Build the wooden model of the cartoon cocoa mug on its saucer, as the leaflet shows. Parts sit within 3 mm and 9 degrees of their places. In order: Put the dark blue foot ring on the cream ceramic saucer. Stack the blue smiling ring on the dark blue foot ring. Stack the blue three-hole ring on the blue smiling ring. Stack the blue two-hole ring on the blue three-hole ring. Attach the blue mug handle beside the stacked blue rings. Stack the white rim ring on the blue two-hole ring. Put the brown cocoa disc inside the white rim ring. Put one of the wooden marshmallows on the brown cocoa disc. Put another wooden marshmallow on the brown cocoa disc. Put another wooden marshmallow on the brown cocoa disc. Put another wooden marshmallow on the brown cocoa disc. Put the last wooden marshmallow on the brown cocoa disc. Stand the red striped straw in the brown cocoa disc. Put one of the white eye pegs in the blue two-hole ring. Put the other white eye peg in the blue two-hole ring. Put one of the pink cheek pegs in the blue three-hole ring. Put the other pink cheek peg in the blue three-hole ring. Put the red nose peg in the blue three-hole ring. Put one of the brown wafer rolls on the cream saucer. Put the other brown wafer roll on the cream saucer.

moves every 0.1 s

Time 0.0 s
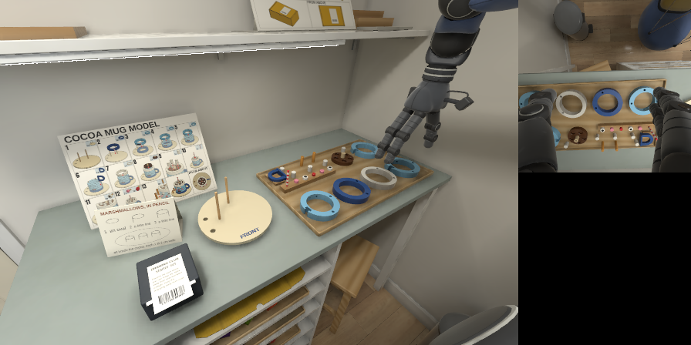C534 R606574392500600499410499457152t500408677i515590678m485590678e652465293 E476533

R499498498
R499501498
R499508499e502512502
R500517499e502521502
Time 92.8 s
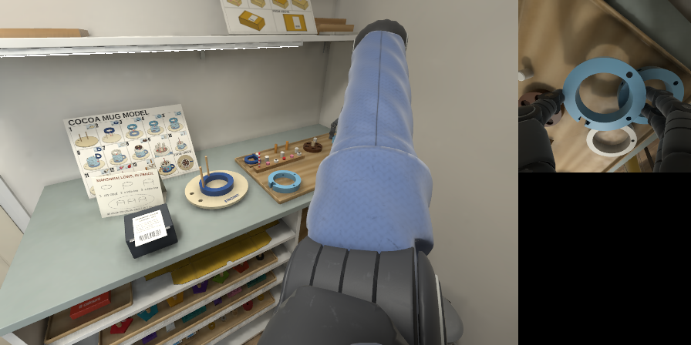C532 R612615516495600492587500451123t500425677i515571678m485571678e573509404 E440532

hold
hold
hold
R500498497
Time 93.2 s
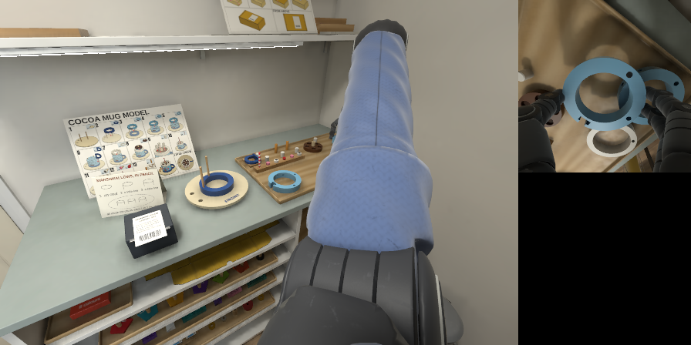C532 R612615516495600492587500451123t500425677i515571678m485571678e573509404 E440532

Re505512505
Re505511506
Re505509507
Re505509507
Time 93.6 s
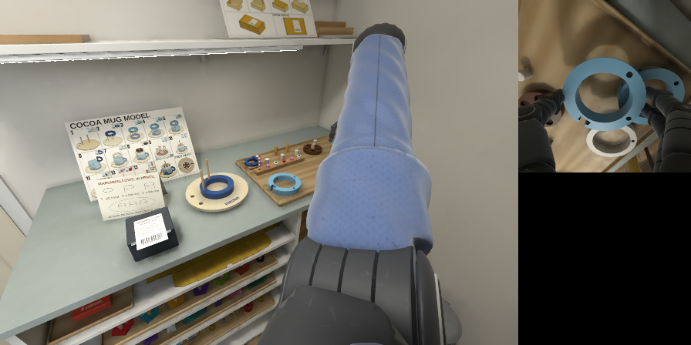C532 R612619516495600492587500451123t500425677i515571678m485571678e573511404 E440532

Re505507507
Re505506507
Re505505507
Re505506507
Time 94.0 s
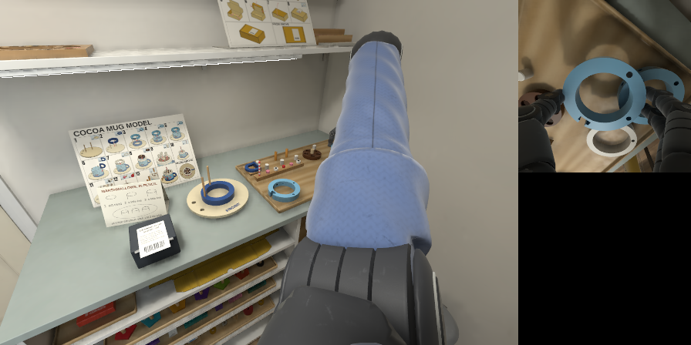C532 R612627516495600491587500451123t500425677i515571678m485571678e573515406 E440532

Re505506507
Re505506507
Re505505507
Re505505507
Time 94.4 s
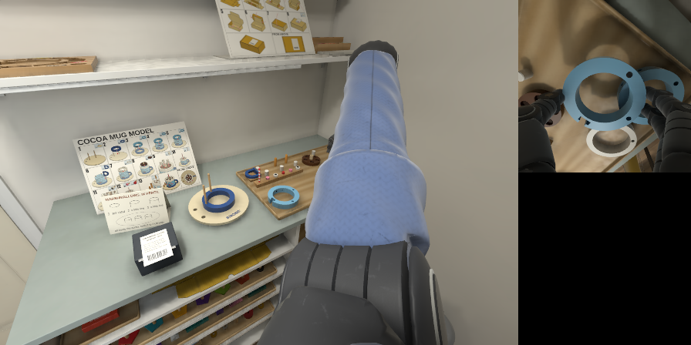C532 R612635516495600491587500451123t500425677i515571678m485571678e573519407 E440532

R500498498e505506506
Re505507506
Re504508506
R500497498e504508505
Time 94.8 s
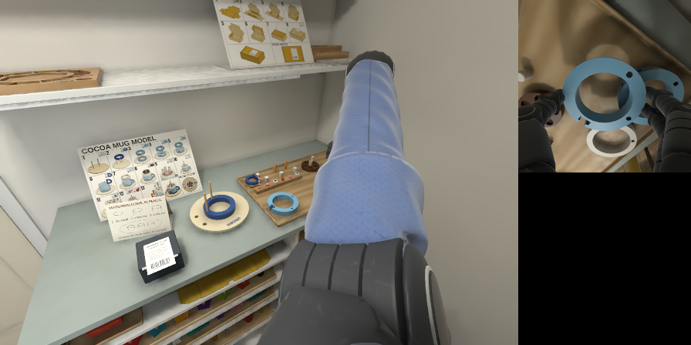C532 R612645516495600491587500451123t500425677i515571678m485571678e573525409 E440532

Re505510504
hold
R499496498e503512503
hold
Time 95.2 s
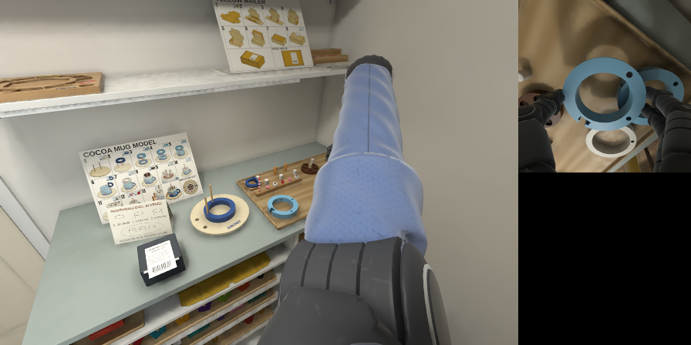C532 R612649516495600492587500451123t500425677i515571678m485571678e574527409 E440532

hold
hold
hold
R494489495500503500500
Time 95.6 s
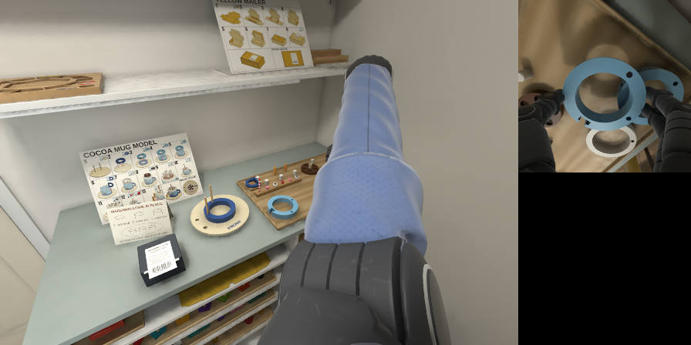C532 R612649516495600492587500451123t500425677i515571678m485571678e574527410 E440532

R486480491500507499500
R471474483501513498500
R458474475500520498500
R449476470500526498500
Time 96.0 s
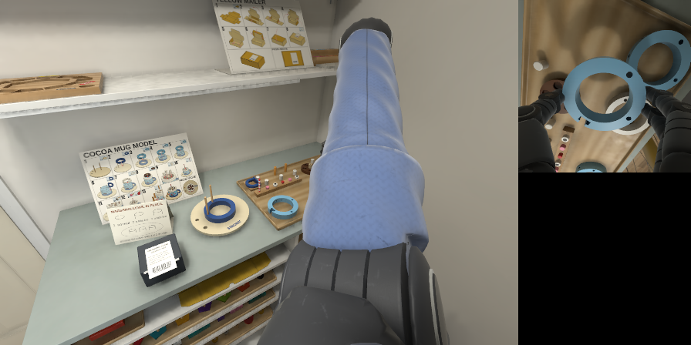C532 R598639508496600494572499431123t500425677i515571678m485571678e565508406 E440532

R446481468500528497500
R443485467499529497500
R444487468499529498500
R443487467500530499500e485470487
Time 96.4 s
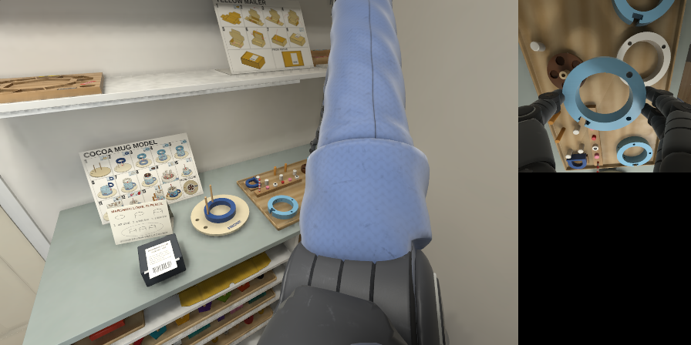C532 R574634494497600497535498406123t500425677i515571678m485571678e555486397 E440532

R442487466500530499500e487472486
R441488466500530498500
R442490466500530499500
R443491467500529499500
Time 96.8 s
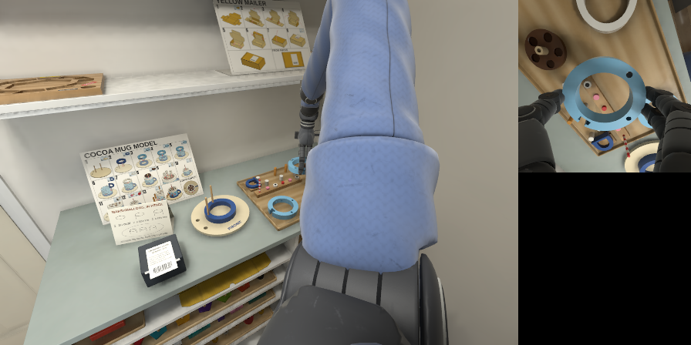C532 R549631479499600499489499401123t500425677i515571678m485571678e551472388 E440532

R443491467500529499500
R442491467501530500500e498491492
R442493467501530500500e512499496
R442492466501530500500e518504500
